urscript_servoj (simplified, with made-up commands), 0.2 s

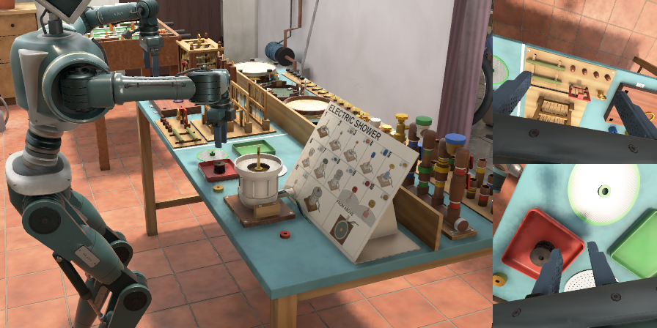R joints 89 18 -102 84 -90 78 -71, 490 -46 82, 1 -1 -100, 68 74 0, 34. L joints 109 70 -91 122 -75 101 -127, 360 294 253, 0 0 -100, 0 100 0, 110. Torso joints 383. Base. Camera -124 -1718 791, 35 84 -41, 92 -39 0
right: servoj([1.5594, 0.3104, -1.7731, 1.4675, -1.5729, 1.3686, -1.2369])
right: rq_move(176)
left: servoj([1.9100, 1.2300, -1.5910, 2.1221, -1.3153, 1.7646, -2.2245])
left: rq_move(0)
set_torso([0.383])
set_base([0.000, 0.000, 0.0000])

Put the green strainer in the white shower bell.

right: servoj([1.5131, 0.1751, -1.7753, 1.3550, -1.5926, 1.3428, -1.6516])
